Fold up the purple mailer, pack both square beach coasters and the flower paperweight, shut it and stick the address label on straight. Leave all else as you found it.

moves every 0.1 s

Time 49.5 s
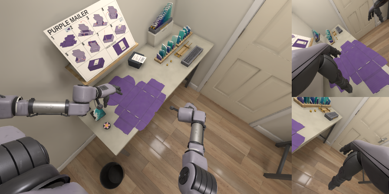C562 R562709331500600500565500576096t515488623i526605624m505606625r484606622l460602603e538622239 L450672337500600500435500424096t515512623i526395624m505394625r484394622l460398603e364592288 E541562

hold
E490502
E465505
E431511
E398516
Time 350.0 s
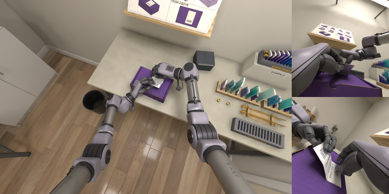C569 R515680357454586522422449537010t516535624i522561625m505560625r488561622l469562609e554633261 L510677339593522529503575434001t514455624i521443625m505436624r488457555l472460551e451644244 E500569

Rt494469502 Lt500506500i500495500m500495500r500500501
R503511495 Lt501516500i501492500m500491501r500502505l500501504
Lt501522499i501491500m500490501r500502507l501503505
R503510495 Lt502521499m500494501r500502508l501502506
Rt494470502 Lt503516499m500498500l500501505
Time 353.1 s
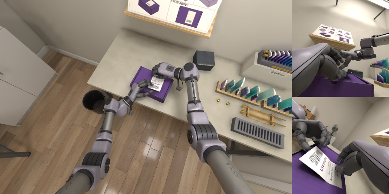C569 R516680357454586522422449537012t515534624i522561625m505560625r488561622l469562609e554633261 L507677333593522529503574433025t515473625i522433625m505433625r489460566l473462559e450647236 E500569

Rt495476502 L487496484
L477492488
L466488492
L457485495
L453484497
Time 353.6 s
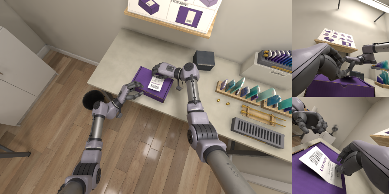C569 R516680357454586522422449537011t515534624i522561625m505560625r488561622l469562609e554633261 L491671329593523529503574433025t515473625i522433625m505433625r489460566l473462559e441650226 E500569

L460485498
L472489499
L485494499
L494498499
Rt496475501
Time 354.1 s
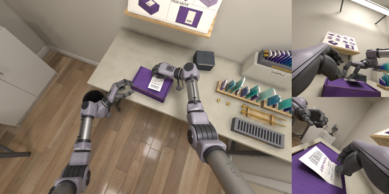C569 R516680357454586522422449537011t515534624i522561625m505560625r488561622l469562609e554633261 L480667329593522529503574433025t515473625i522433625m505433625r489460566l473462559e431650224 E500569

hold
Rt496475502
hold
L501501498
R503510496t496477503 L501502498
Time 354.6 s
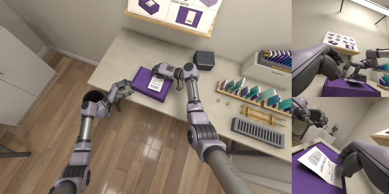C569 R516680357454586522422449537012t515533623i522561625m505560625r488561622l469562609e554633261 L480667329593522529503574433025t515473625i522433625m505433625r489460566l473462559e431650224 E500569

hold
L501501498
hold
hold
R502502496t496472503i500504500m500505500r500505500l499505500 L504501505500501503500
R502495496t496469502i500505500m500506500 L508503511500503507500
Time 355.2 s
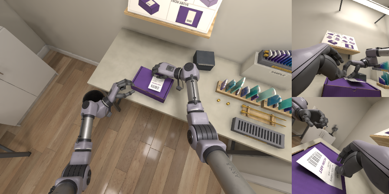C569 R516679356455586522422450537019t514529624i522563625m505563625r488563622l468564609e554633261 L482667330593525528500574433025t515473625i522433625m505433625r489460566l473462559e432650225 E500569

R502490497t497471502r500505500 L513503519500505512500
R503490496500501500500t499477500 L516505525499506516500
R506491488501501502500t500487500l500501500 L518504528499507517500
R509492479502500505500t501498500 L518505528500507517500
R511493471503500507500t502517500 L517507527500506515500
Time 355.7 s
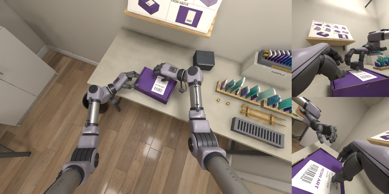C569 R518674350452584524424446537046t512505626i522566625m505566625r487567622l468567609e555638254 L490671343585549518473571435025t515473625i522433625m505433625r489460566l473462559e439646240 E500569

R512495469504500508500t503522499 L517509527500504512500
R512499467503500506500t502519499 L514512524500502508500
R512503467501500504500 L512515520
R510506469 L507516513
R507509472 L503514506
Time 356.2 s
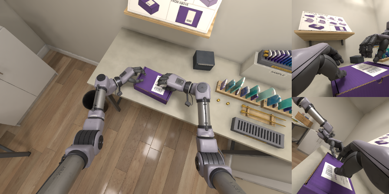C569 R524674334446580527429439536025t515527625i522566625m505566625r487567622l468567609e562647236 L496678353581557515465568436025t515473625i522433625m505433625r489460566l473462559e444637257 E500569

R503512482 L500511502
R498513492 L500508501
R494509500
R494504503
R496501502 Lt498503500
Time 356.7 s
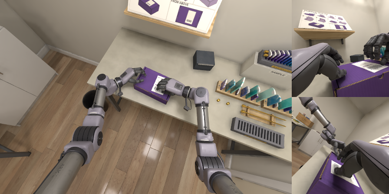C569 R522679331445579527429439536024t515527625i522566625m505566625r487567622l468567609e562648232 L496680353581557515465568436022t517470624i522433625m505433625r489460566l473462559e444634260 E500569

hold
Lt497504500
hold
R501500500 Lt497505500
R503498499501502500500 L500503499
R507496497501504501500 L500504499t497505501
R511497495 L499505499
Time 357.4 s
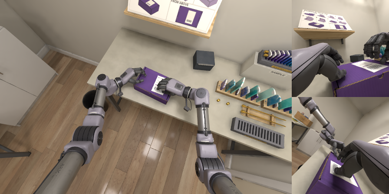C569 R523678331446579529430439537024t515527625i522566625m505566625r487567622l468567609e563649230 L496680353581557515465568436022t517470623i522433625m505433625r489460566l473462559e444634261 E500569

R513498494 Lt496507502
R511499496 Lt495508502
R508500497 L501504499t494509502
L501504499t493510501
R502500499 L501504499500500500500t493511501
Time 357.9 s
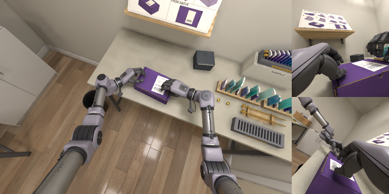C569 R528677329446579529431438538024t515527625i522566625m505566625r487567622l468567609e567649228 L496681353581557515464568436020t518468624i522433625m505433625r489460566l473462559e444634261 E500569

Lt492512501
Lt492513501
R499500501 Lt491513502
R491500503 L501504499t491514502
R483499506 Lt491515502
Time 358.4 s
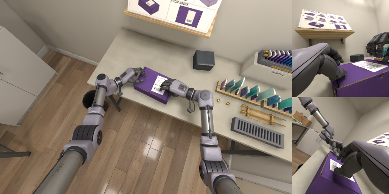C569 R526677330446579529431438537024t515527625i522566625m505566625r487567622l468567609e566649229 L496680353581557515464568436021t517470624i522433625m505433625r489460566l473462559e444634261 E500569

R480500507 Lt490515501
R483502507
R489505504 Lt489516501
R494506502 Lt489516501
R498505501
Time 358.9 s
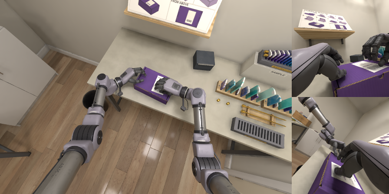C569 R519679332446579529431438538024t515527625i522566625m505566625r487567622l468567609e559649232 L496680353581556515465568436022t517470624i522433625m505433625r489460566l473462559e444634261 E500569

R499503501 Lt488517501
R498502501
R497502501t500499500 Lt488518501
R495501502 Lt488518501
R495501502t500498500
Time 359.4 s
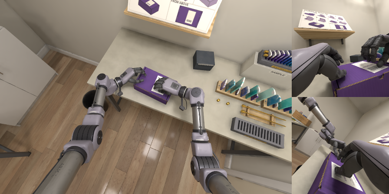C569 R518680333446579529431438537022t515529624i522566625m505566625r487567622l468567609e558649232 L496680353581556515465568436023t516471624i522433625m505433625r489460566l473462559e444634261 E500569

R495501502t500497500 Lt487518501
R496501502 Lt487518500
R497501501t500497500 Lt487519500
hold
Rt500497501 Lt486519500
Rt500496501
Lt486519500
R499503500t499496501
